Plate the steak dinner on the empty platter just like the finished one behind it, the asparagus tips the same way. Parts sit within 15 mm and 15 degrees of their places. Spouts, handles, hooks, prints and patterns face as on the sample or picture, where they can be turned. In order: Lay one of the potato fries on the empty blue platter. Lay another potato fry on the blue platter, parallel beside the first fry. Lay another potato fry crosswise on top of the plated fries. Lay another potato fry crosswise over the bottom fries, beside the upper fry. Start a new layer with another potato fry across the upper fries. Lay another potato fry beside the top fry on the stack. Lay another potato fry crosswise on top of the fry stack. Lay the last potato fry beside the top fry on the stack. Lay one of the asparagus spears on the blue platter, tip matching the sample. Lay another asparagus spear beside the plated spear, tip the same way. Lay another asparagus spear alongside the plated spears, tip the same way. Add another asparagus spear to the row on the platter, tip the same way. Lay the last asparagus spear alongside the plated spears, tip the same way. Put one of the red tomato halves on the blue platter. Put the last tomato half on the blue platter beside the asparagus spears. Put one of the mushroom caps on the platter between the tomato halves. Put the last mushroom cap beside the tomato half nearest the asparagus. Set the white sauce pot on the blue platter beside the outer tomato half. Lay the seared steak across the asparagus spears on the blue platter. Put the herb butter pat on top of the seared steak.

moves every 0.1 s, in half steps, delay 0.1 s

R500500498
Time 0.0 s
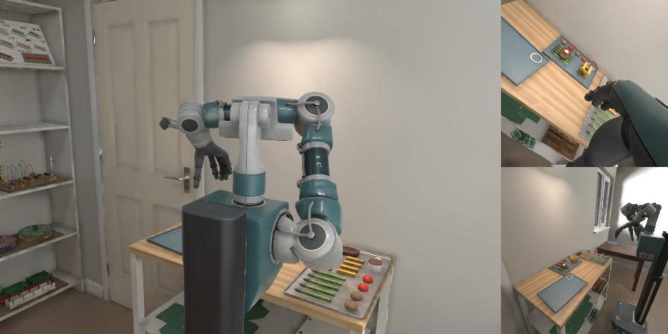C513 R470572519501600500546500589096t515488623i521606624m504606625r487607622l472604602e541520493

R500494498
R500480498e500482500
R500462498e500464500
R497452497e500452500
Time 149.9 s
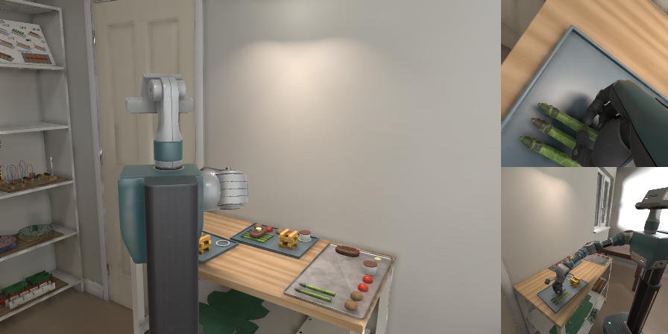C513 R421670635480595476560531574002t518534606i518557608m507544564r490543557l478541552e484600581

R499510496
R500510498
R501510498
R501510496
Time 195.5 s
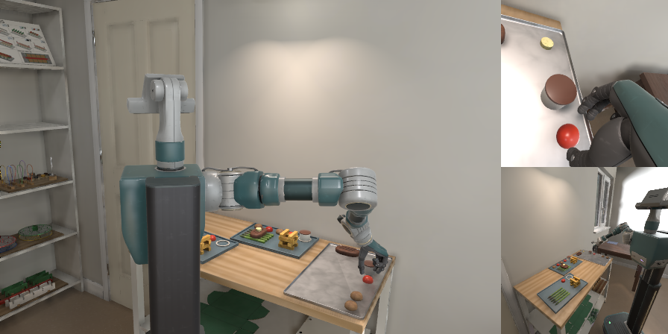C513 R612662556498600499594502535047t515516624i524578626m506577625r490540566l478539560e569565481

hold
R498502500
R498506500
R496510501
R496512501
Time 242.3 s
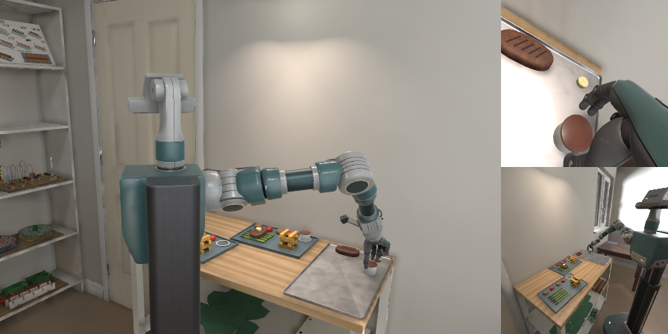C513 R618662572500600500564500577064t515507624i524586626m506586626r491541566l479539560e570559499

R494512499
R494512499
R494512499
R494512499
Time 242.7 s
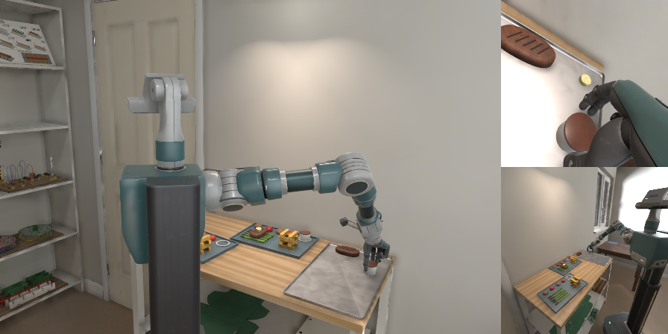C513 R618665572500600500564500577064t515507624i524586626m506586626r491541566l479539560e571560500

R494512499
R494510499
hold
R493504497
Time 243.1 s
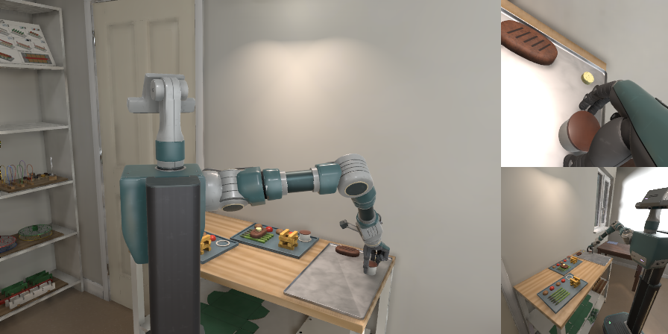C513 R618667572500600500564500577064t515507624i524586626m506586626r491541566l479539560e571561501

hold
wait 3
Rt500503500i500499500m500497500
Rt500505500i500496500m500495500
R494498499m500495500
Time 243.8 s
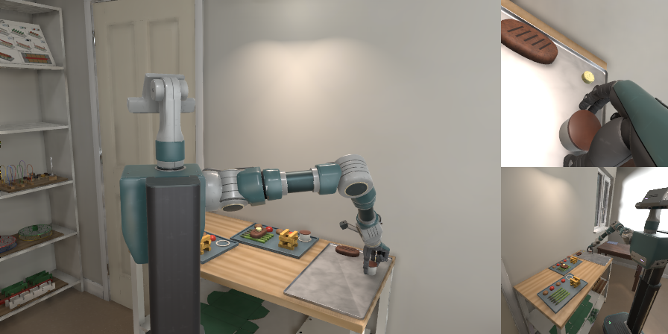C513 R618668572500600500564500577064t515507624i524586626m506585626r491541566l479539560e571561501

Rt500505500i500496500m500495500
Rt500504500i500496500m500495500
Rt500504500i500496500m500495500
Rt500504500i500495500m500494500
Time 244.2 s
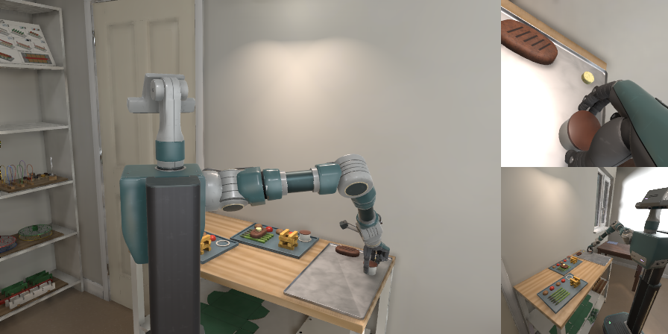C513 R618667572500600500564500577052t515513624i524581626m506579626r491541566l479539560e571561501

Rt500504500i500494500m500495500
Rt500504500i500494500m500494500
Rt500499500i500494500m500499500
Rt500501499i500498499m500498499
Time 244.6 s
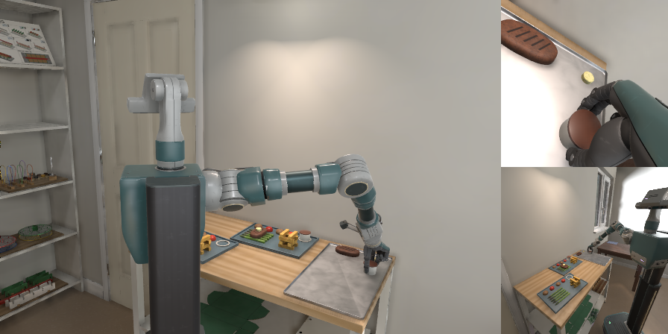C513 R618667572500600500564500577045t515515625i524575626m506574626r491541566l479539560e571561501

Rt500506499i499497499m500497499r500500499l500500499
Rt500510499m500496499r499500497l500500497
hold
Ri500497499r500500497
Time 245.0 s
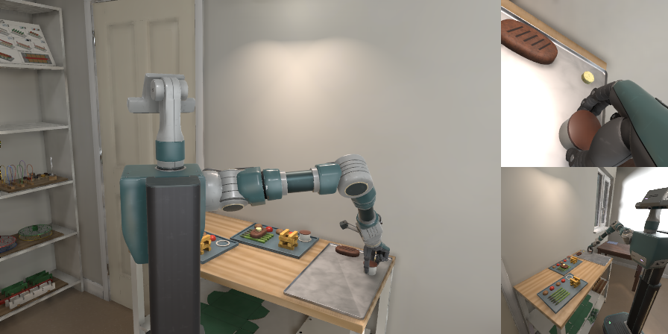C513 R618667572500600500564500577043t515515624i524573625m506573625r490541565l479539559e571561502

Ri500496500r500500497l501500498
Rl501501498
hold
Ri499496499r500500497l500500498
R491496498
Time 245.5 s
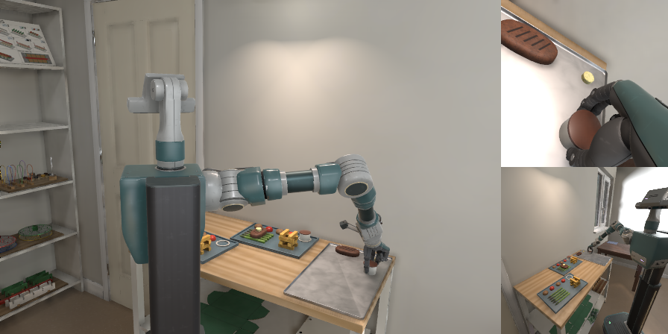C513 R618667572500600500564500577043t515516624i524573626m506573626r490540561l479540555e571561501

R491482498r500501497l500500498
R488462501500498500500
R469442507500494500500e495476470
R442430517500490500500t501508499r500501499l500501499e495476460
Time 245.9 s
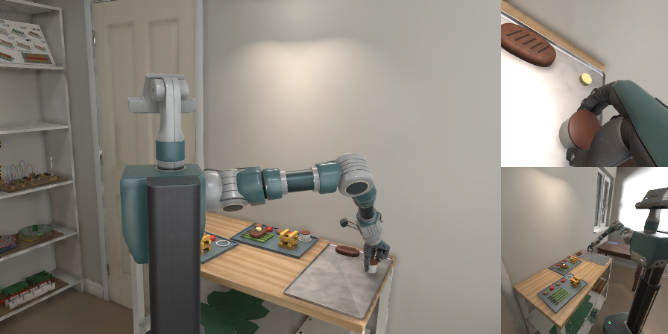C513 R618664572500600500564500577043t515516624i524573625m506573626r490541558l479540553e570559500

R406438530500486500500e495484462
R382458540500482500500
R369480547500480500500
R370492549500478500500
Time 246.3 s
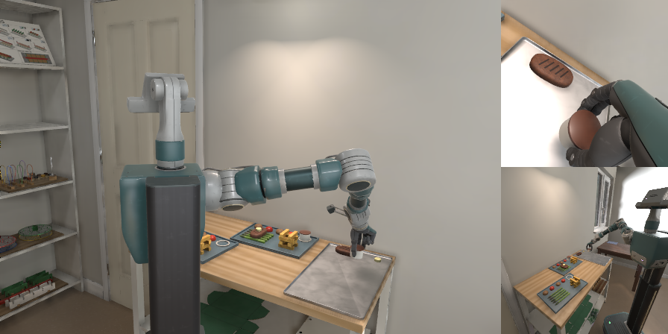C513 R602653577500600500557500582043t515516624i524573625m506573626r490542557l478541552e569555492

R367498547499476502500
R367500547499476502500
R369500547500474500500
R369500547500472500500
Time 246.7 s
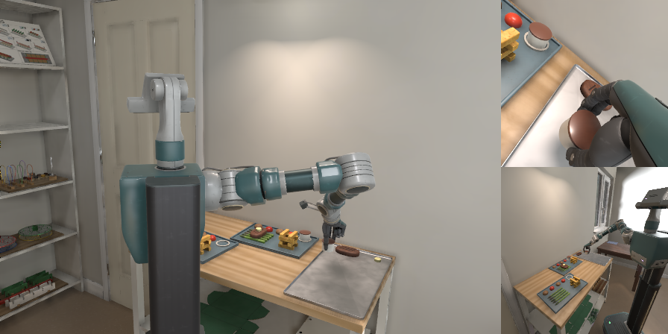C513 R577652587500600499543500590043t515516624i524573625m506573626r490542557l478541552e570558494

R371500546500472500500
R369498547500472500500
R369498547500472500500
R371498546500472502500
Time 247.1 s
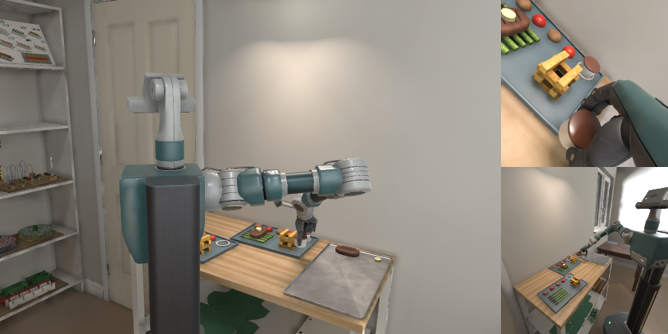C513 R551652597501600500525500597043t515516624i524573625m506573626r490542557l478541552e571564504

R371498546500472502500
R371498546500472500500
R371498544500472500500
R373498546500472500500
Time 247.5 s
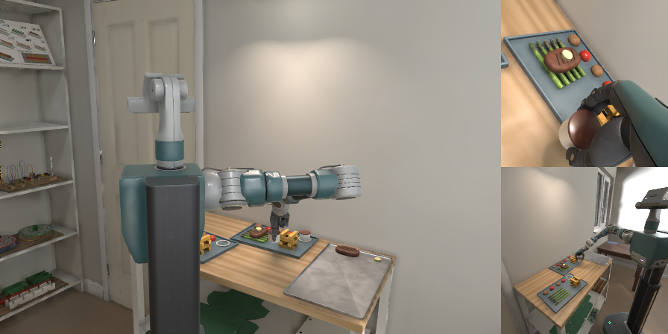C513 R526652606500600500506500600043t515516624i524573625m506573626r490542557l478541552e570572519

R373498546502474500500
R371498546502476500500e456542594
R371500544502480500500e446538597
R375506545500480500500e440534594
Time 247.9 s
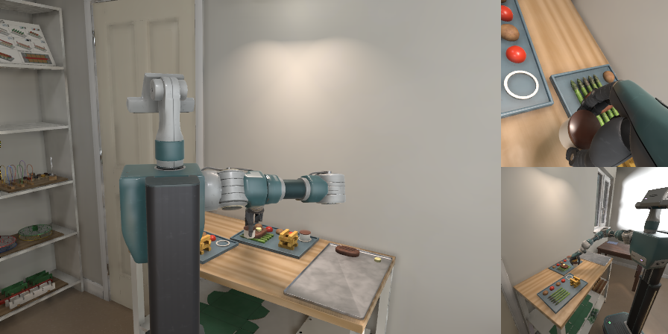C513 R500652616500600500488500599043t515516624i524573625m506573626r490542557l478541552e563581537

R388522538500484500500
R407536534500486502500
R439546518502490501500
R469544509
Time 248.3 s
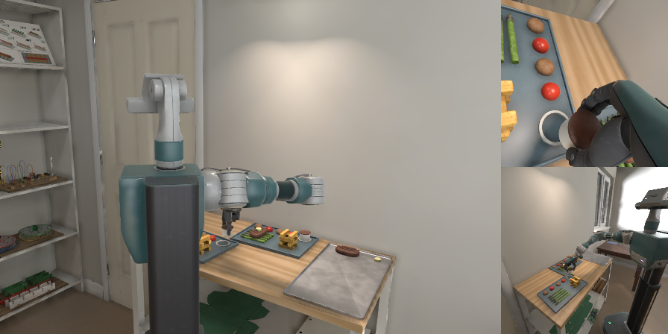C513 R478656625500600499477501597043t515516624i524573625m506573626r490542557l478541552e551589554

R492528500
R498508499500500500500
hold
hold
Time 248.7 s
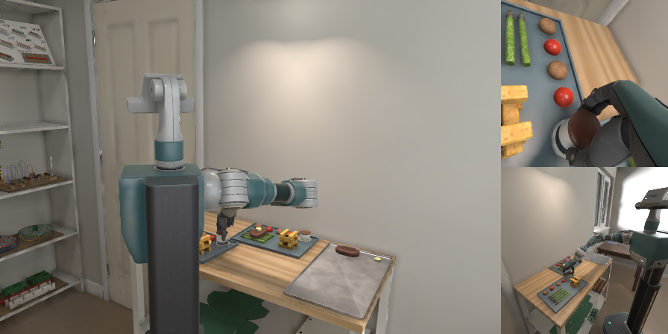C513 R474662626500600500474500597043t515516624i524574625m506573626r490542557l478541552e547592557

hold
R501500496
R503504495
R505506495
R503508495
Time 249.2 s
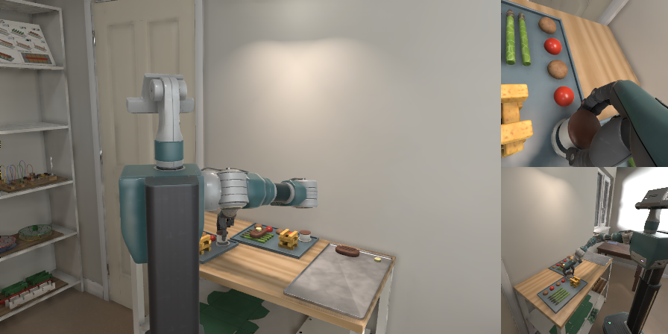C513 R474663626500600500474500597043t515516624i524574625m506573626r490542557l478541552e547592556

R499510496
R497510497
R498510499t499508499
R500510498
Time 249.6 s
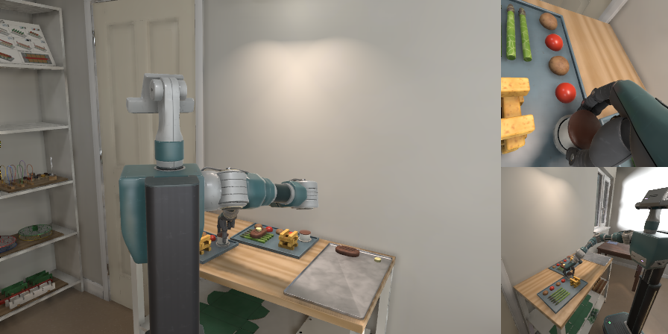C513 R474665626500600500474500597043t515516624i524574625m506573626r490542557l478541552e547593556

R500510498
R500508498
R500506498
R500498498
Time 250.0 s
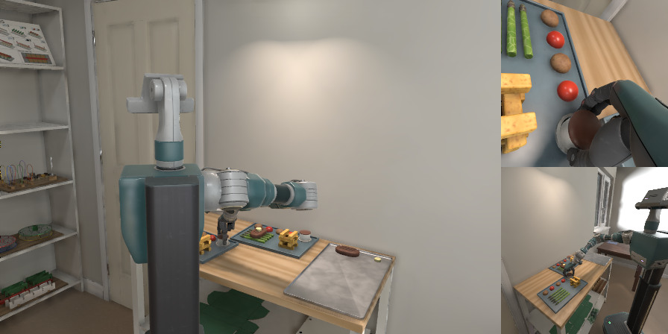C513 R475667626500600500474500597043t514516624i524573625m506573626r490542557l478541552e547594556

hold
hold
R497498497
Rt501508500i500497500m500496499
